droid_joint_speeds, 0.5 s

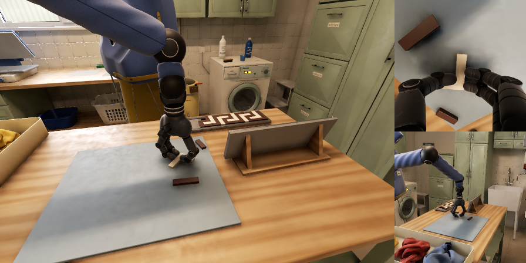R joints 107 37 -126 104 -62 7 -50, 757 -241 18, 0 0 -100, -91 -42 0, 13, tips 0 -18 160, 15 17 161, -15 17 162. Torso joints 675. Camera 1202 -486 430, -69 51 -52, 60 80 -1

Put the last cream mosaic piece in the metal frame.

[0.02, 0.00, 0.01, 0.02, -0.02, 0.02, -0.02, 1.00, 0.000, 0.002, -0.003, 0.000, 0.000, -0.002, 0.000, 0.002, -0.003, 0.000]
